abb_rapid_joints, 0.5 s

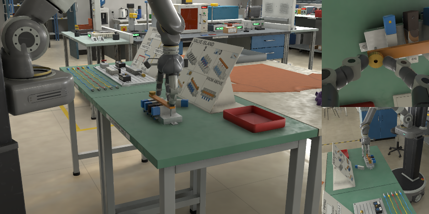R joints 20 39 22 105 -34 47 -55, 599 -27 895, 0 0 -100, 55 83 0, 22, tips 0 -23 176, 30 105 172, 0 22 178, -30 105 171. Torso joints 786. Camera -409 -1048 1289, 65 70 -29, 73 -69 -1
MoveAbsJ [20.5,39.4,22.3,104.6,-33.9,46.9,-54.8], vmax, fine, tool0;
g_MoveTo 22.2;
Set_thumb [0.0,-23.2,175.6];
Set_index [30.3,104.6,171.5];
Set_middle [0.0,22.4,178.0];
Set_ring [-30.3,104.8,171.3];
Set_torso [786.0];

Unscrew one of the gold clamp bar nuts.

MoveAbsJ [29.2,42.8,34.2,104.3,-47.2,51.0,-109.5], vmax, fine, tool0;
g_MoveTo 6.2;
Set_thumb [0.0,-13.3,172.7];
Set_index [30.3,97.8,175.8];
Set_middle [0.0,7.0,172.7];
Set_ring [-30.3,97.9,175.5];
